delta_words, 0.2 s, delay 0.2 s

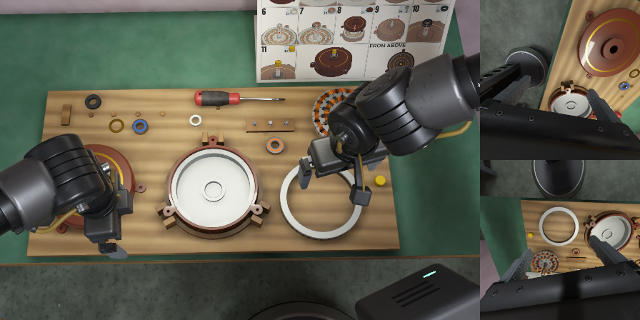R 163 836 308, 0 100 0, -96 0 -28, 110. L -216 911 244, 6 100 -1, -12 1 99, 110. Base. Camera 1088, 0 93 37, 100 0 0

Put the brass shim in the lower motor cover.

R right 0 L left 9 up 6 away 2 cw 2 tipleft 3
